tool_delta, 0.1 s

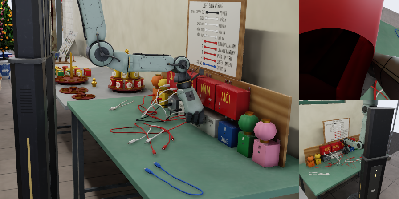R 205 507 1710, 6 89 45, 34 41 -85, 0, tips 22 44 129, 25 66 131, 8 54 76, -14 52 67. Base. Camera 546, 0 23 97, 100 -2 0

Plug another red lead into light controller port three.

R508499500500500500500t505521487i504480486m500501500r500500499 B500500500
